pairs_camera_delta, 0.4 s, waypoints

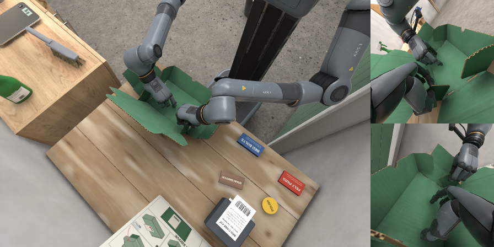R -85 -99 819, 3 34 94, 66 70 -27, 46, tips 16 3 123, 27 87 125, 6 44 74, -13 40 65. L 8 -2 735, -11 51 85, 83 51 -20, 0, tips 16 -35 106, 24 -50 109, 6 -44 64, -13 -42 57. Base. Camera 754, -2 -34 -94

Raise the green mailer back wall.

R: position x=-2 y=+3 z=+15 rotation rx=+0.5 ry=+0.0 rz=+0.5 grip=+1 thumb thumb_x=+1 thumb_y=+1 thumb_z=+0 index index_x=+0 index_y=+2 index_z=+0 middle middle_x=+0 middle_y=+0 middle_z=+0 ring ring_x=+0 ring_y=+0 ring_z=+0 | L: position x=+6 y=-13 z=+24 rotation rx=-0.7 ry=+0.2 rz=+1.0 thumb thumb_x=+4 thumb_y=-16 thumb_z=-8 index index_x=-1 index_y=+15 index_z=-12 ring ring_x=+0 ring_y=+0 ring_z=+0
